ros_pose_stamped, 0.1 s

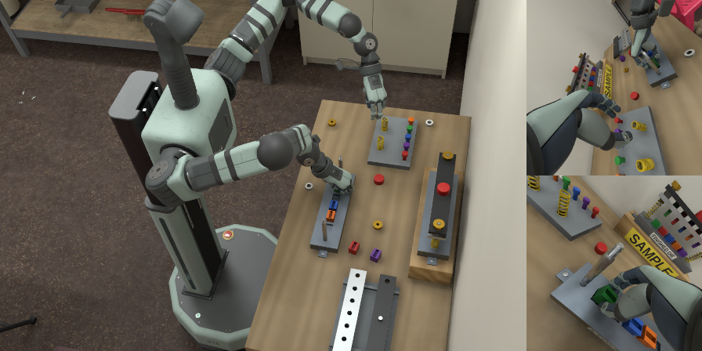R 440 60 45, -12 15 -98, 99 -1 -12, 18, tips 13 23 104, 20 54 105, 5 55 105, -9 35 49. L 500 272 164, 0 0 -100, -50 86 0, 35, tips 12 -15 104, 20 -63 105, 5 -63 105, -8 -34 55. Base. Camera 685 -955 1461, -27 56 -78, 95 28 -13
right_pose: {position: {x: 0.4404, y: 0.0597, z: 0.0452}, orientation: {x: -0.711, y: -0.697, z: -0.008, w: 0.095}}
right_gripper: {position: 0.0183}
right_thumb: {thumb_x: 0.0132, thumb_y: 0.0234, thumb_z: 0.1044}
right_index: {index_x: 0.0205, index_y: 0.0539, index_z: 0.1053}
right_middle: {middle_x: 0.0051, middle_y: 0.0545, middle_z: 0.1048}
right_ring: {ring_x: -0.0087, ring_y: 0.0351, ring_z: 0.0489}
left_pose: {position: {x: 0.4996, y: 0.2716, z: 0.1639}, orientation: {x: 0.260, y: -0.966, z: 0.001, w: 0.001}}
left_gripper: {position: 0.0355}
left_thumb: {thumb_x: 0.0125, thumb_y: -0.0152, thumb_z: 0.1041}
left_index: {index_x: 0.0199, index_y: -0.0634, index_z: 0.1053}
left_middle: {middle_x: 0.0048, middle_y: -0.0631, middle_z: 0.1050}
left_ring: {ring_x: -0.0085, ring_y: -0.0337, ring_z: 0.0550}
base: {forward: 0.0000, left: 0.0000, turn_left: 0.000}

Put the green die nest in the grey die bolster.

right_pose: {position: {x: 0.4424, y: 0.0581, z: 0.0445}, orientation: {x: -0.712, y: -0.698, z: -0.011, w: 0.073}}
right_gripper: {position: 0.0037}
right_thumb: {thumb_x: 0.0134, thumb_y: 0.0311, thumb_z: 0.1026}
right_index: {index_x: 0.0193, index_y: 0.0491, index_z: 0.1043}
right_middle: {middle_x: 0.0050, middle_y: 0.0516, middle_z: 0.1038}
right_ring: {ring_x: -0.0087, ring_y: 0.0361, ring_z: 0.0469}
left_pose: {position: {x: 0.4995, y: 0.2715, z: 0.1639}, orientation: {x: 0.260, y: -0.966, z: 0.002, w: 0.000}}
left_gripper: {position: 0.0358}
left_thumb: {thumb_x: 0.0126, thumb_y: -0.0157, thumb_z: 0.1041}
left_index: {index_x: 0.0199, index_y: -0.0629, index_z: 0.1053}
left_middle: {middle_x: 0.0048, middle_y: -0.0625, middle_z: 0.1050}
left_ring: {ring_x: -0.0084, ring_y: -0.0337, ring_z: 0.0551}
